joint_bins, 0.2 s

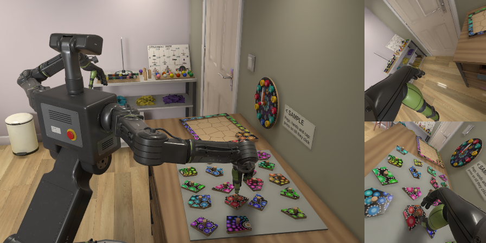R joints 77 132 -92 89 136 -66 -75, 132 -633 75, 0 1 -100, 94 33 0, 25, tips 15 27 124, 24 66 125, 6 67 125, -10 40 66, -22 39 59. L joints 88 67 -53 126 78 -98 53, 411 269 235, 0 0 -100, -100 0 0, 96, tips 15 12 123, 21 -106 124, 4 -106 125, -13 -107 122, -28 -104 102. Torso joints 371. Base. Camera -800 -935 748, 80 45 -40, 49 -87 0

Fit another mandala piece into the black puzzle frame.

129 128 127 127 128 128 127 66 128 128 128 128 128 128 128 128 128 128 128 128 128 128 128 128 128 128 128 128 128 128 255 128 128 128 128 128 128 128 128 128 128 128 128 128 128 128 128 128 128 128
